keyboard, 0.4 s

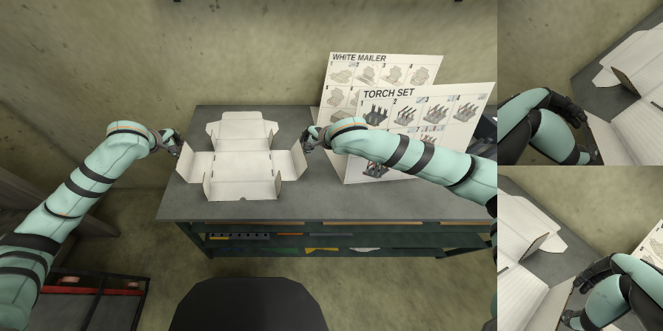R 193 403 416, -14 97 18, 3 -18 98, 32, tips 10 18 104, 18 63 106, 4 62 105. L -239 403 402, 13 97 19, 9 17 -98, 31, tips 9 -18 103, 18 -62 105, 4 -63 105. Base. Head 0 43. Camera 489, 0 78 63, 100 0 0

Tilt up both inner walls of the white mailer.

R> a30 r6 w3 q9 j1 z5 thumb 4 -1 0 L> d30 r6 w4 e9 l2 z4 thumb 4 1 0
